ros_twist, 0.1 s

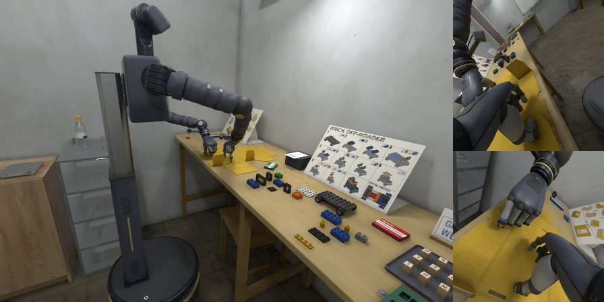R 488 18 16, 1 1 -100, 3 100 1, 52, tips 16 -1 124, 15 88 125, 6 44 67, -10 41 60, -21 40 55. L 388 91 10, 2 -12 -99, -9 99 -12, 22, tips 17 -21 106, 17 -72 107, 6 -43 74, -10 -40 66, -21 -39 60. Base. Camera -93 -1082 477, 44 84 -32, 89 -45 3

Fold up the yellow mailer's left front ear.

right_twist: {linear: {x: 0.000, y: 0.000, z: 0.000}, angular: {x: 0.00, y: 0.00, z: 0.00}}
right_gripper: {position: 0.037}
right_thumb: {thumb_x: 0.000, thumb_y: 0.000, thumb_z: 0.000}
right_index: {index_x: 0.000, index_y: 0.000, index_z: 0.000}
right_middle: {middle_x: 0.000, middle_y: 0.000, middle_z: 0.000}
right_ring: {ring_x: 0.000, ring_y: 0.000, ring_z: 0.000}
right_little: {little_x: 0.000, little_y: 0.000, little_z: 0.000}
left_twist: {linear: {x: 0.003, y: 0.122, z: 0.131}, angular: {x: 0.00, y: 0.00, z: 0.00}}
left_gripper: {position: 0.022}
left_thumb: {thumb_x: 0.000, thumb_y: 0.000, thumb_z: 0.000}
left_index: {index_x: 0.000, index_y: 0.000, index_z: 0.000}
left_middle: {middle_x: 0.000, middle_y: 0.000, middle_z: 0.000}
left_ring: {ring_x: 0.000, ring_y: 0.000, ring_z: 0.000}
left_little: {little_x: 0.000, little_y: 0.000, little_z: 0.000}
cmd_vel: {linear: {x: 0.000, y: 0.000}, angular: {z: 0.00}}
